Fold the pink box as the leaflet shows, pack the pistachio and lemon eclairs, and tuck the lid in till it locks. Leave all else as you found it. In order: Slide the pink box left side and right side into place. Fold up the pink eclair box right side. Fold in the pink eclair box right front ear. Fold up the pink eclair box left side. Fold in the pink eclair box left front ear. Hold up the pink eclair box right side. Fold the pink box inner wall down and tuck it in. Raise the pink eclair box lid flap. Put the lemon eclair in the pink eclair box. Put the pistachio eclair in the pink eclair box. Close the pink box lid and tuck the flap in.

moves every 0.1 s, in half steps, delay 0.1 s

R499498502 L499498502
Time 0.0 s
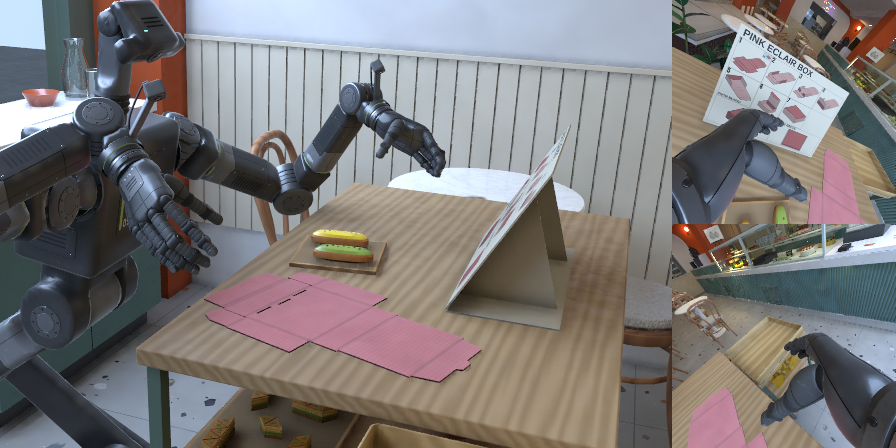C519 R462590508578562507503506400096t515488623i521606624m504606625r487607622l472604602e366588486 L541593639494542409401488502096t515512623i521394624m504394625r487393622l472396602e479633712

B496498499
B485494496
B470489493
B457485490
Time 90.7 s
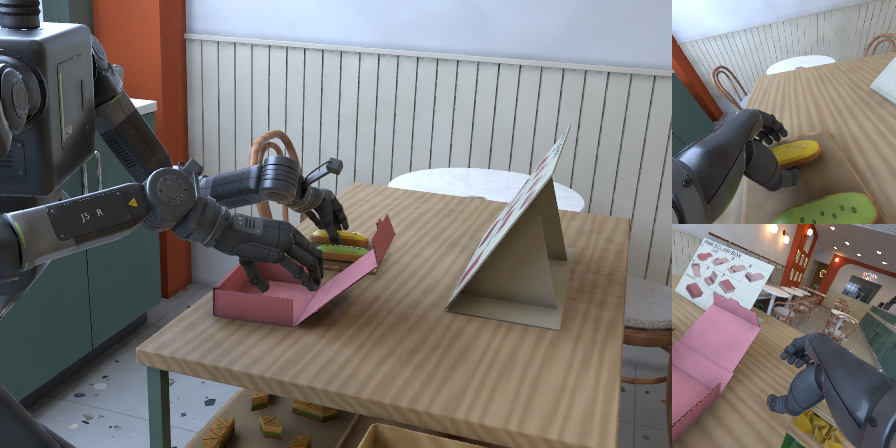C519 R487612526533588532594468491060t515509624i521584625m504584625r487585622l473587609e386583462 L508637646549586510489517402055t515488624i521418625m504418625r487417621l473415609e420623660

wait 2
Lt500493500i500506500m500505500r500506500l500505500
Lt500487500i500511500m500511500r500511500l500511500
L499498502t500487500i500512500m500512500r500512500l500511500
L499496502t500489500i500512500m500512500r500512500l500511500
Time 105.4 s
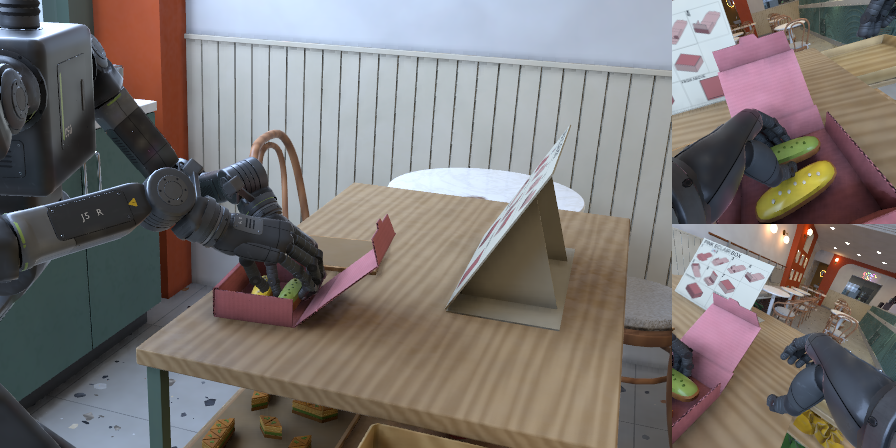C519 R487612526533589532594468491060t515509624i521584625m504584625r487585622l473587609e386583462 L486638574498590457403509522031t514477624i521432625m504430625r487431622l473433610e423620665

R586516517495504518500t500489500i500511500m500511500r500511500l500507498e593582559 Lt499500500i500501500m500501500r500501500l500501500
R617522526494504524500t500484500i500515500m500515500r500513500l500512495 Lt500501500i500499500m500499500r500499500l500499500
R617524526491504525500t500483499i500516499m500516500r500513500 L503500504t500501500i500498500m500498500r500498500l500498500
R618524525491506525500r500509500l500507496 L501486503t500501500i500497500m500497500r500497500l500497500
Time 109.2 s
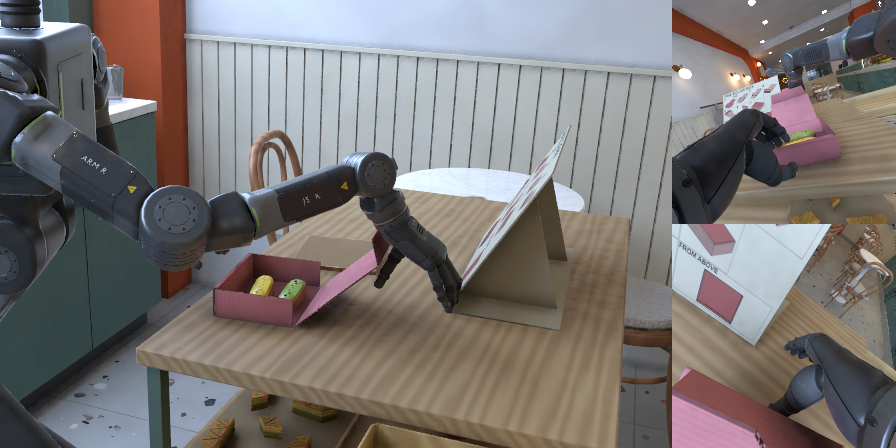C519 R537628559492598519597512478096t515487623i521606624m504606625r487606621l473601604e448592519 L449631583554572456421561501021t515472624i521436626m504435625r487435622l473431610e382630679

R490490515 L508546481t500497500i500505500m500505500r500506500l500505500e502506488
R491490513 L512534486t500497500m500503500l500505500
R488488514 L516520491t500498499i500504499
R482480513 L517510493t501488497i499507498m500504499
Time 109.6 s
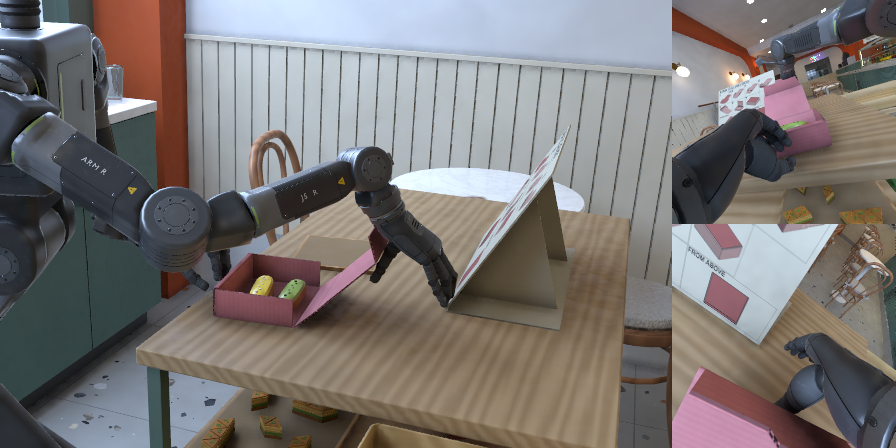C519 R535627561492598519597512478096t515488623i521606624m504606625r487606621l473601604e448592519 L452637581554572456421561501014t515468624i521440626m504439625r488439622l473437610e383631677

R468470513502500501500e496498482 L513502498t500499500i500501500m500501500
R458458511501500503500 L504500500t500494498i500503499m500501499
R448456513501498503500 Lt499504502i500497501m500497501
R442462515500498504500 Lm500496501
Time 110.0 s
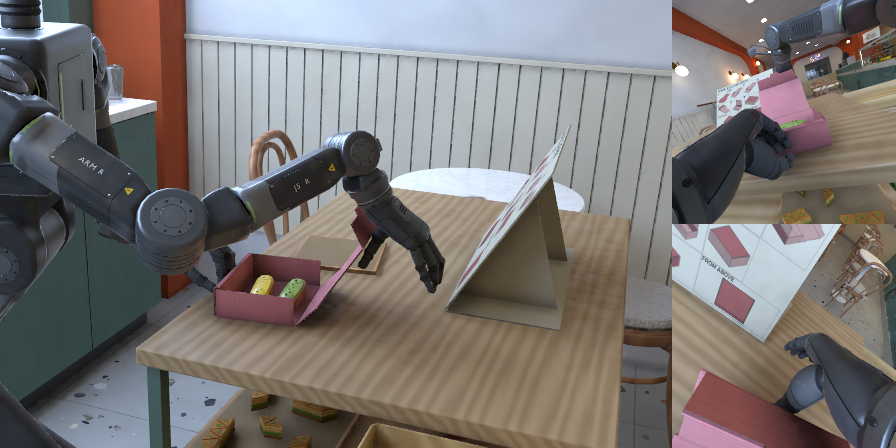C519 R527619564491598520597513479096t515488623i521606624m504606625r487606621l473601604e446592515 L453638580554572456421561501007t515464624i521442625m504442624r488439622l473437610e384631677

R440474515502498505500 Lm500495502
R436482518502498508500
R434494517505498516500 Lt500501500m500496501
R434504517506496523500
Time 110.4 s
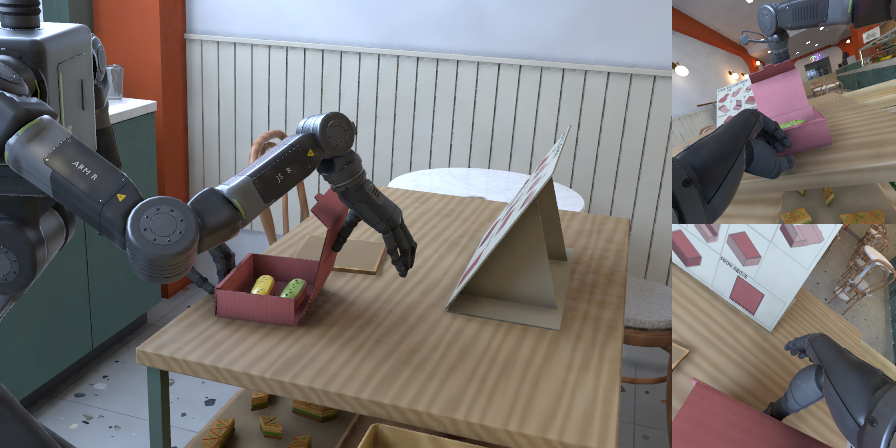C519 R516617567486597522596519480096t515490624i521606624m504606625r487606621l473601604e444595512 L453638580554572456421561501011t515466625i521440626m504440625r488439622l473437610e384631677

R439516517505494525500 Lm500496501
R442522515504494522500t500497499
R446528512505496521500t500497499
R448530508504498518500t500497499
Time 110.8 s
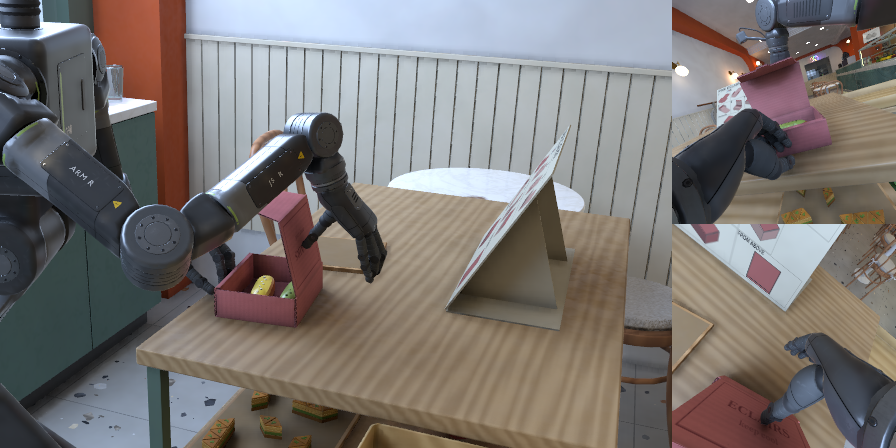C519 R504620570470592524593534484096t516489623i521606624m504606625r487606621l473601604e442598512 L453638580554572456421561501012t515467625i521440626m504440625r488439622l473437610e384631677

R448532508504496518500
R450530509504496518500
R467518507t499497499
R485506503
